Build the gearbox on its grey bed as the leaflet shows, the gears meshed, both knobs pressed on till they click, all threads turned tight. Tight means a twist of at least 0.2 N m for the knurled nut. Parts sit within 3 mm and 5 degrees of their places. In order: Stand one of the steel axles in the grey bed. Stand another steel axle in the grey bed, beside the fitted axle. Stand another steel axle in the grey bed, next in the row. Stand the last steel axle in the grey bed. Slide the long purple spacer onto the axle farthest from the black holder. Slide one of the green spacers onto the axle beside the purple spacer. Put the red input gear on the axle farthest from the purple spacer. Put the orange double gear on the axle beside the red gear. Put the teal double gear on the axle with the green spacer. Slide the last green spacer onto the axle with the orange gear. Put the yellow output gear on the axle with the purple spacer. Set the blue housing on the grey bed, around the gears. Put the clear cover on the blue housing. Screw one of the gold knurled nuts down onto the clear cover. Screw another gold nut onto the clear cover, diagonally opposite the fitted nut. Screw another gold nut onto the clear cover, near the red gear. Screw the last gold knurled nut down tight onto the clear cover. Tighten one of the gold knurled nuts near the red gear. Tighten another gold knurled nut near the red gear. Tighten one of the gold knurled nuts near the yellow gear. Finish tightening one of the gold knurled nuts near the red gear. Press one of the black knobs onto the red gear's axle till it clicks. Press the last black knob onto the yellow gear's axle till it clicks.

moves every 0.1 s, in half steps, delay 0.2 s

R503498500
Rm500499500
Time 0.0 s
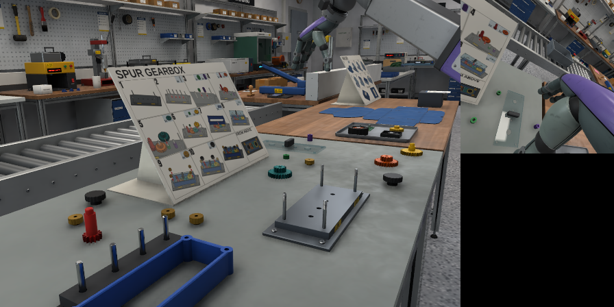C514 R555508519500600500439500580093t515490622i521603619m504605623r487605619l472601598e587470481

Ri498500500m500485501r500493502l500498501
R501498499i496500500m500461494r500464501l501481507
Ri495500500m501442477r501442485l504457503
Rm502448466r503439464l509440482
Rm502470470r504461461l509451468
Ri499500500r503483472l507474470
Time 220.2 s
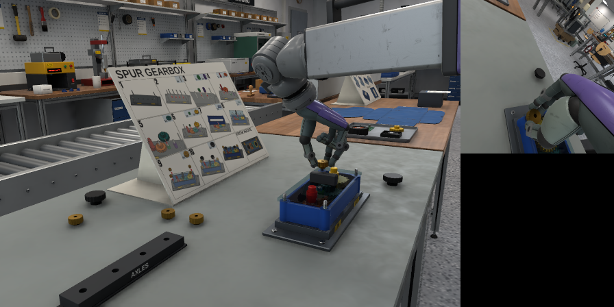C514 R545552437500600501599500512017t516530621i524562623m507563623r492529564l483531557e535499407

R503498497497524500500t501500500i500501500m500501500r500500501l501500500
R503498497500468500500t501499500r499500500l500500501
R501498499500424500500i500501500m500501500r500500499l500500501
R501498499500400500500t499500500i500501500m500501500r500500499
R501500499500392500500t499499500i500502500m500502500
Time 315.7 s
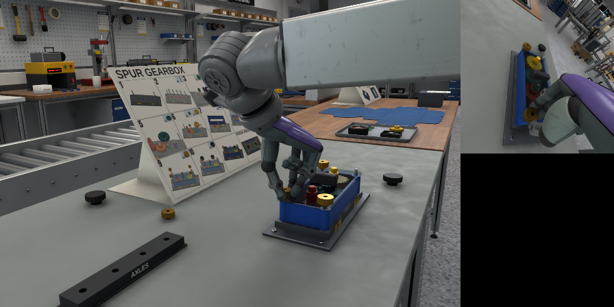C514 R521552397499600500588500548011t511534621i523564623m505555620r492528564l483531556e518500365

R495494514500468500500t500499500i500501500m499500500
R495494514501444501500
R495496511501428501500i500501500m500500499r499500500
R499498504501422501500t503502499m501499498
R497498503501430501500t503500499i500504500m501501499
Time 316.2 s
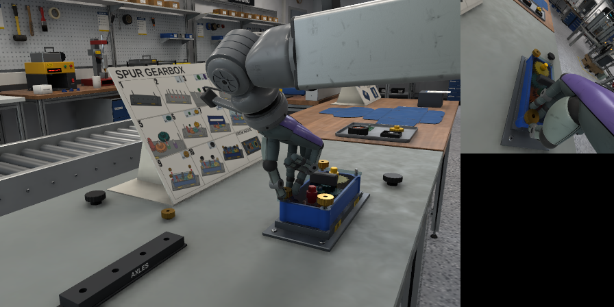C514 R520552398500600500575500567017t508529622i522565623m505559622r493528564l483531556e522499361

R500498500501460501500t504496499i501508500m501507500r500500503l500500502
Rt505495499i501509500m501511500r500502506l500500508
Rt506495500i501506500m502512501r500502507l500499508
Rt503498500i501501499m501506501l500500506
R503494500500500500500t500500501i500498499r499501503
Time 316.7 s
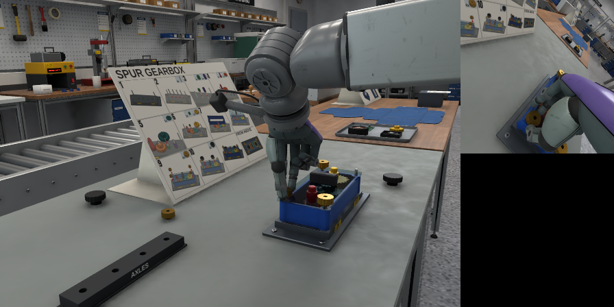C514 R520552398500600500537500593029t513525621i523572624m506566622r492529568l483531559e533499355

R503482500r499501503l500501502
R499470501500496500500l500501502
R485468505500488500500r500501503l500501502
R468472511500480500500l500501502
R454480514500470500500r500500502l500501502
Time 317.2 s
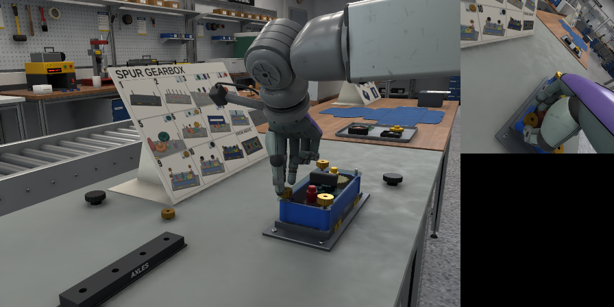C514 R519549399500600500536500593035t515523622i524572623m507572623r491531575l482531566e533496355

R449490516500466500500l500501504
R451494514501464501500r500500501
R452498513500464503500l500500502
R455500513500464503500l500500501
R457502514500464503500
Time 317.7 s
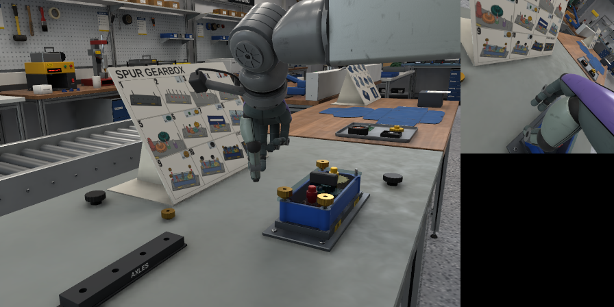C514 R507544402501600500510500600034t515523622i523572623m507572623r491531578l482532569e528493358

R458502512500464500500
R459504511500464500500
R459506511500464503500
R461506512500464503500
R459508511500466503500
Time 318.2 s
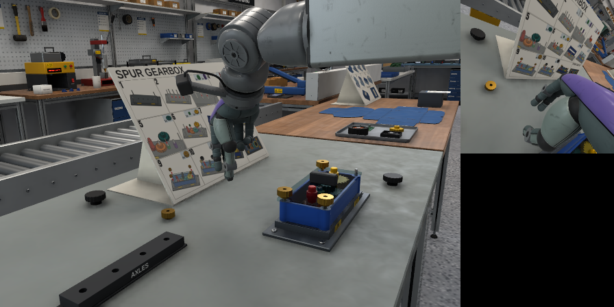C514 R495545405501600500477500597034t515523622i523572623m507572623r491531578l482532570e524493363

R459510511500464500500
R459512511500464500500
R459512511500464503500
R458516512500464503500
R458520512499466501500
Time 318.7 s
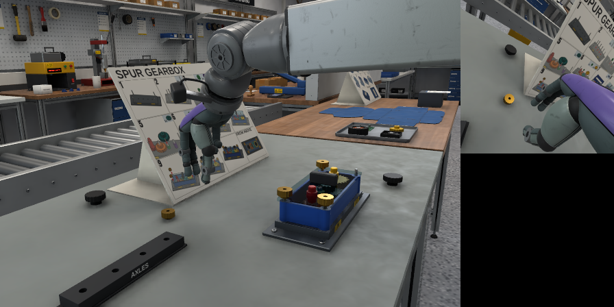C514 R483548409501600500446500584034t515523622i523572623m507572623r491531578l482532570e520496371

R459528511499468501500
R463532509500470503500
R478532506501476501500
R490526502500484500500
R499512499
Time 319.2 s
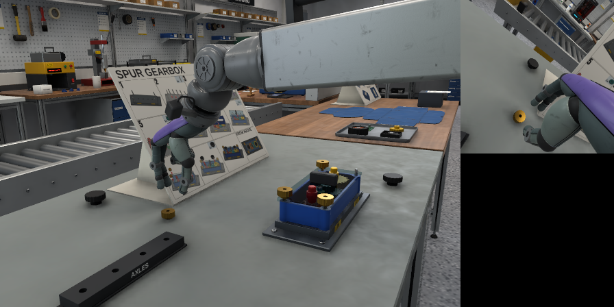C514 R471555412500600500423500564034t515523622i523572623m507572623r491531578l482532570e514502380

hold
R503498500
hold
R503502500
R501518499
R501530499
